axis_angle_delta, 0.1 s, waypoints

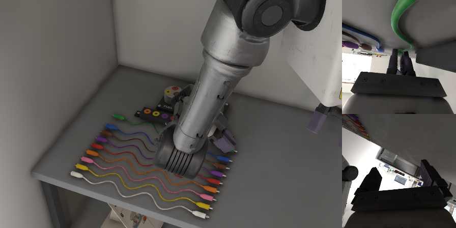R 126 -67 983, -36 61 -71, -31 -79 -52, 94. L 280 136 863, -47 -55 -69, 76 -65 0, 11. Base. Camera -582 568 1827, 71 -22 -66, -29 -96 0

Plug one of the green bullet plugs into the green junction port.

right position: 0.0 0.0 0.1; rotation: -0.46 -0.88 0.13 0.4
left position: 0.4 0.0 3.9; rotation: 0.57 -0.57 -0.60 13.6; gripper: 0.0
base: 0.0 0.0 0.0
